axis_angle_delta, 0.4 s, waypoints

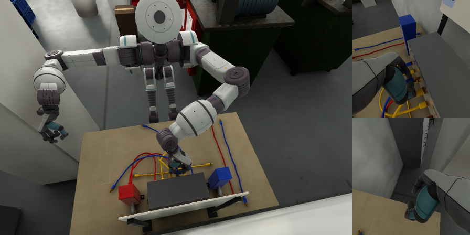R 549 -625 205, 50 35 -79, -1 -91 -41, 16, tips 24 33 133, 25 84 135, 9 54 93. L 821 -19 141, 33 -33 -88, -2 -94 34, 2, tips 25 -42 133, 27 -71 135, 9 -56 78. Base. Camera 1072 -98 1069, -54 13 -83, 19 98 3

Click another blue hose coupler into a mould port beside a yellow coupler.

right position: 0.0 0.0 0.1; gripper: 1.6; thumb: 0.0 -0.1 0.0; index: 0.0 0.1 -0.1; middle: 0.0 0.0 0.0
left position: 0.4 0.0 0.0; rotation: -0.10 0.14 0.99 0.2; gripper: 0.0; thumb: 0.2 -0.9 -0.4; index: 0.2 1.0 -0.6; middle: 0.0 0.0 0.0
base: 0.0 0.0 0.0
